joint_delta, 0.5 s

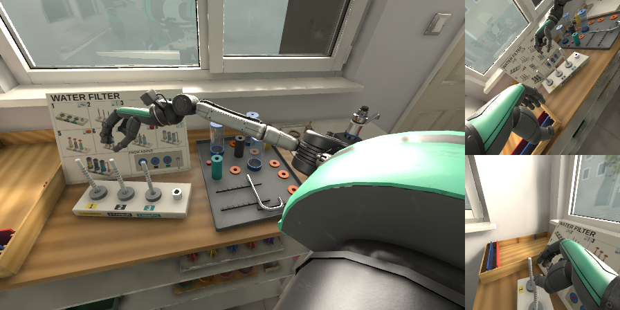R joints 48 53 -41 96 90 -37 15, 591 -146 224, 10 69 -72, 94 18 30, 21, tips 15 29 124, 24 64 125, 7 65 125, -10 40 66, -21 39 59. L joints -51 124 58 105 118 -47 -16, 496 154 262, -1 0 -100, -58 81 0, 50, tips 15 -14 124, 21 -79 125, 4 -79 125, -12 -80 122, -27 -82 109. Torso joints 296. Base. Head -45 37. Camera 93 -62 541, 52 -57 -64, -71 -70 5

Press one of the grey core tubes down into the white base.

R648373392440249413539499t500500500i500500500m500500500l500500500 L500500500500500500500501t500500500i500500500m500499500l500499500 B500500500
